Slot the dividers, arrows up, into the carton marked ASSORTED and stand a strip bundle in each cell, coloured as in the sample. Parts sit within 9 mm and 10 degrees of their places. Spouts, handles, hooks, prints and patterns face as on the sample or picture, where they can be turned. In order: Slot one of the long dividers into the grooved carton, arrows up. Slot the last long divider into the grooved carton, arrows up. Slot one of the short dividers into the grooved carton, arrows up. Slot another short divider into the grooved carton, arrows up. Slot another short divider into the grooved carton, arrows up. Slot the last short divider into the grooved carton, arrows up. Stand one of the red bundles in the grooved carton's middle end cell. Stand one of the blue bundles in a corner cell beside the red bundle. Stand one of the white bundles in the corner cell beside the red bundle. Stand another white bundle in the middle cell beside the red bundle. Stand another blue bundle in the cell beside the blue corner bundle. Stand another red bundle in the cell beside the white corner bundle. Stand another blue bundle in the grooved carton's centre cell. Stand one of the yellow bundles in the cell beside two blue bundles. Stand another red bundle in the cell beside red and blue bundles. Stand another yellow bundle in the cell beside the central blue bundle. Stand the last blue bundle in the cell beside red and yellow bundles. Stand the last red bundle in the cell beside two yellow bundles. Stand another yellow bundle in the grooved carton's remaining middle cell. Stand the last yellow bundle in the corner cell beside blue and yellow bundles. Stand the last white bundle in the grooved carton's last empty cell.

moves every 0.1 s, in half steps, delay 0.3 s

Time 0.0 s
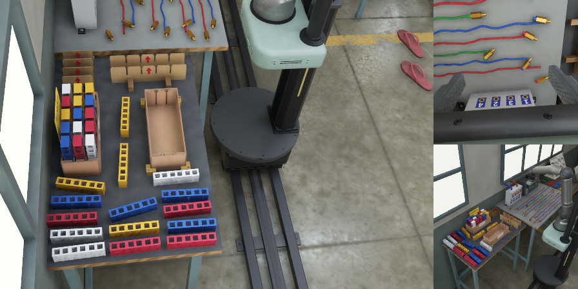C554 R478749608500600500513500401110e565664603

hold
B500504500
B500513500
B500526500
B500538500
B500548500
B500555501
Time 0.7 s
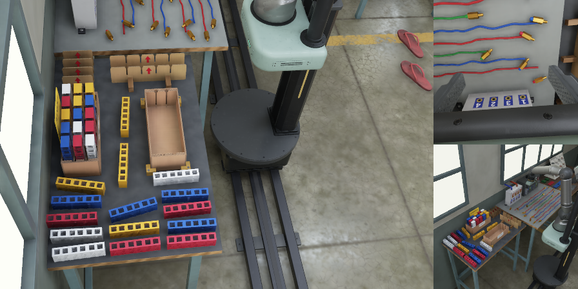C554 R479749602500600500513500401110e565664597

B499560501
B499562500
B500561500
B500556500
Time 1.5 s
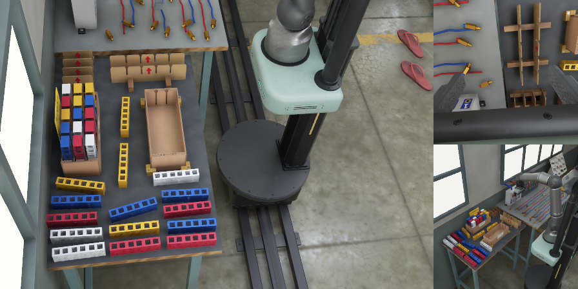C554 R486749553500600500513500401110e572664548

hold
hold
R496524482500500500460 B500500500
R492550459500500500460
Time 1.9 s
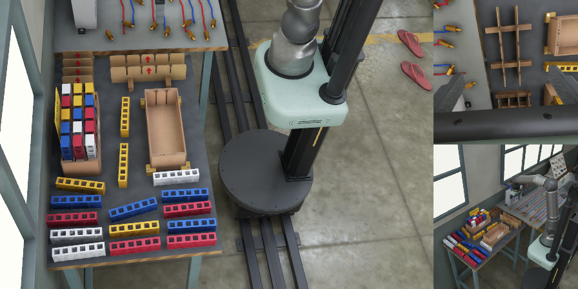C554 R487749544500600500513500401110e573664539

R489568441500500500460
R488578437500500500460
R485582430500500500460
R485582432499500502487
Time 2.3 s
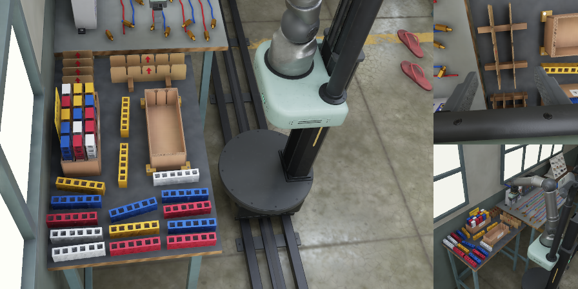C554 R485759537500600500513500401065e569666535

R490568444
R492550459
R495526478
hold
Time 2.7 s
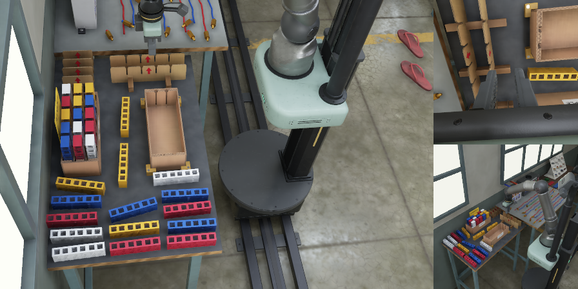C554 R482776522500600500513500401023e560670526

R500500500
hold
R499502502
R498512516
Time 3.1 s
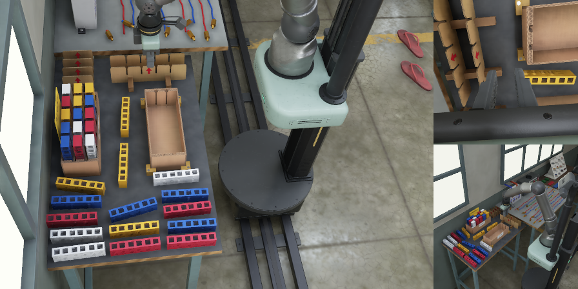C554 R482779519500600500513500401023e558672524

R495528534
R493542552
R492550562
R495554552
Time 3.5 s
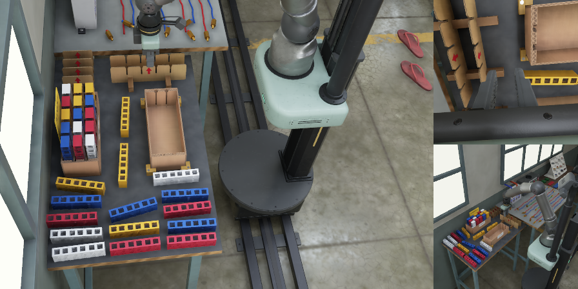C554 R481782523500600500513500401023e556672524

R497552534e464520495
R498548516
R498544506
R499540502
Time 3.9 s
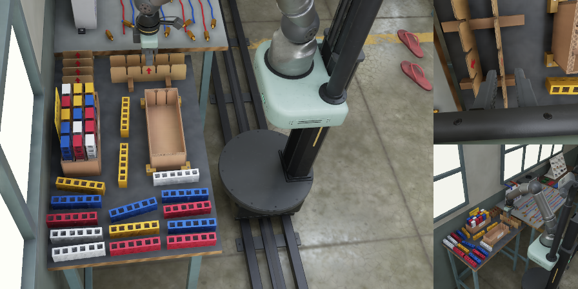C554 R480794534500600500513500401023e548676525

R501534498
R500520500
hold
hold
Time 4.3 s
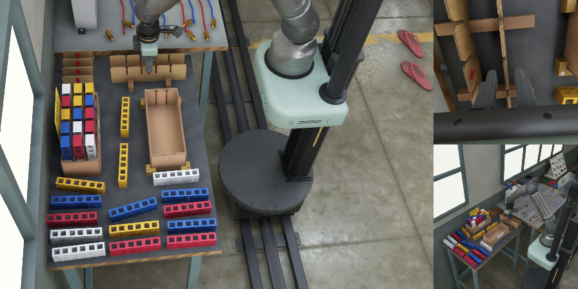C554 R480803534500600500513500401023e542680523

R500500500501500498478
hold
hold
hold
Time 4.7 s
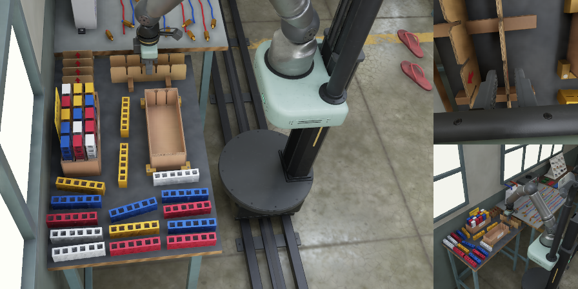C554 R480804535500600500513500401017e542680523

hold
hold
R500476500
R501450498500498500500
R504438486498488501500
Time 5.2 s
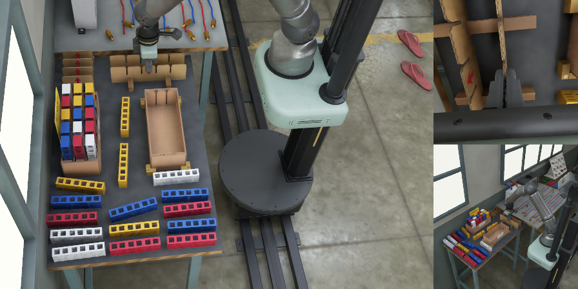C554 R480804535500600500513500401002e542680523

R505440474498478501500
R507452465500472500500
R509470459500468500500
R507480456498466501500
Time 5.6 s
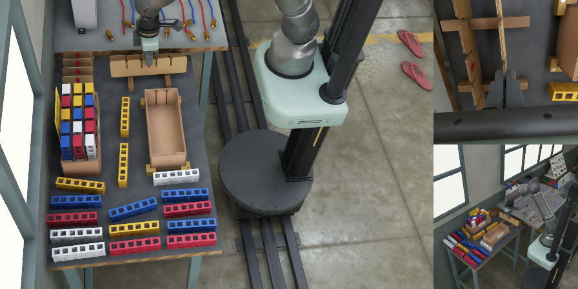C554 R480792532500600499522499402002e550675526

R507480456498464501500
R507480458499464502500
R507484456500466500500
R509484457498466499500
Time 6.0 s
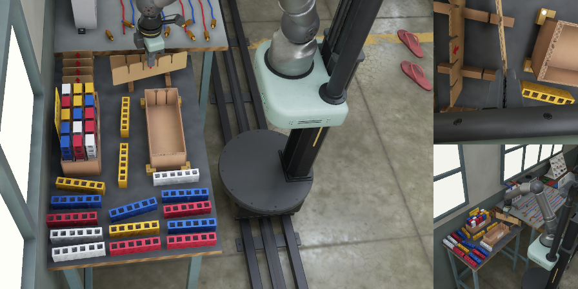C554 R482786522499600498546499411002e555672526

R509486457498466501500
R509486457498464501500
R507488456498464501500
R507490456498466501500
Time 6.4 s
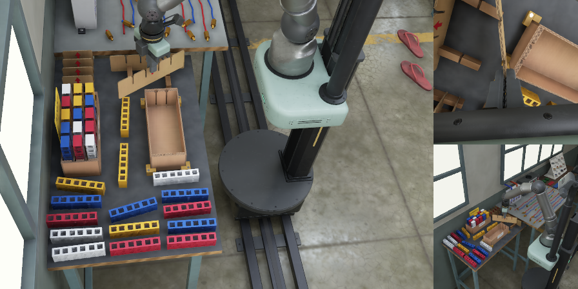C554 R484782513499600497568499427002e558671526

R509492457499466502500
R509494457499466502500
R507496456498464499500
R507498458498464499500e502504486
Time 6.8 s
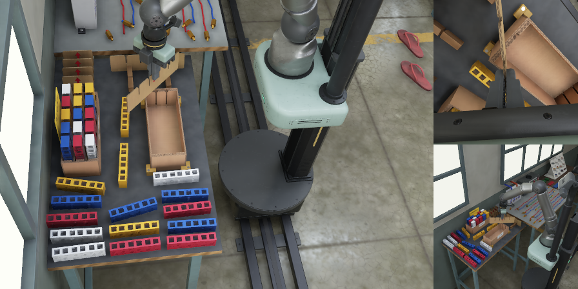C554 R486780503499600496586499448002e559671526

R509498457498466501500
R509498457498466501500
R507498458499464502500
R507500456499466502500
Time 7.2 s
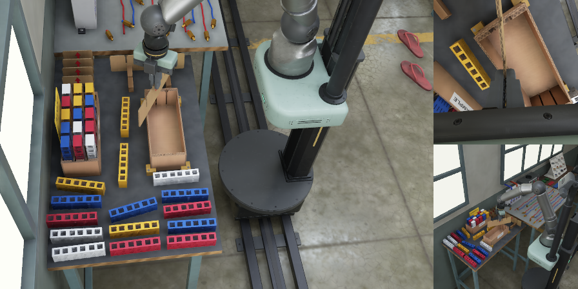C554 R488779493500600494596499473002e559671523

R511502457498466501500
R508502463498468499500
R504500468498474499500
R503500480499486502500
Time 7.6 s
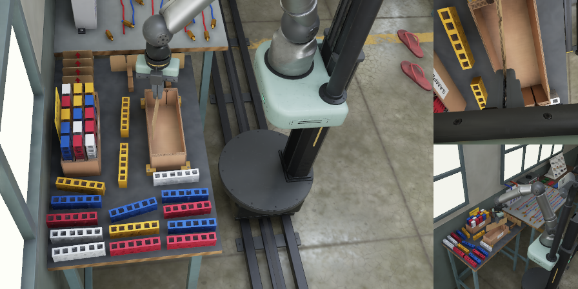C554 R490779484500600493600500500002e558672522

R502500494499496502500
hold
hold
R502510501
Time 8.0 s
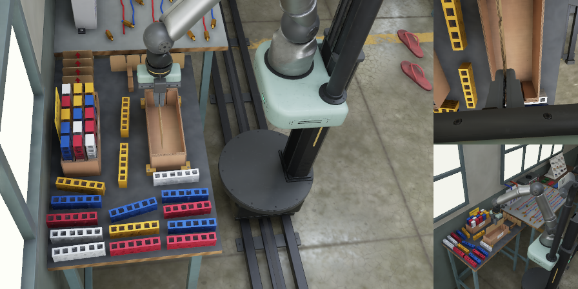C554 R491779479500600493599500513002e558673521

R500518500
R500524500
R500526500
R499518504
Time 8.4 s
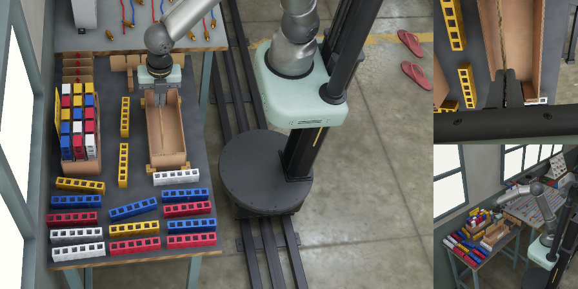C554 R491781480501600493599500513002e557673520

R498506508502500501500
R499508504508500500500
R501516496514500502500
R502516494512500501500
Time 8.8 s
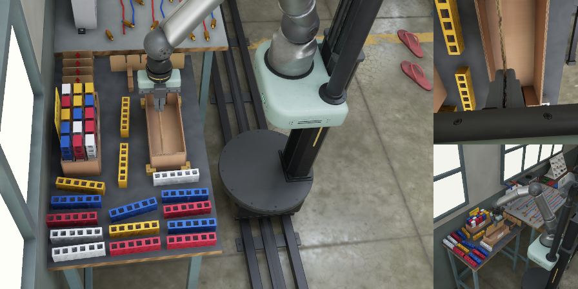C554 R491785480501600493599500513002e555674519

R501514496
R501524498
R501538498
R500548500
